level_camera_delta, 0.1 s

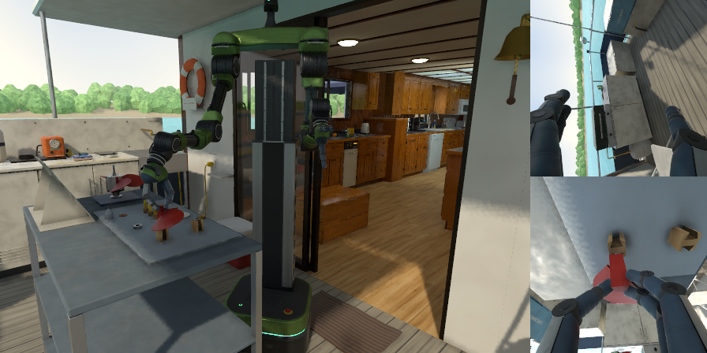R -358 319 1068, 23 94 -26, 76 0 65, 12, tips 0 -14 145, 12 19 147, -12 13 146. L 225 125 1181, -1 37 -93, 1 93 37, 126, tips 0 75 145, 12 -74 147, -12 -74 147. Base. Camera 456, 0 20 98, 100 0 0

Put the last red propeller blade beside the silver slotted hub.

R469486539500510499488t500512495i500485495m500494498 L500500501i500500500m500500500
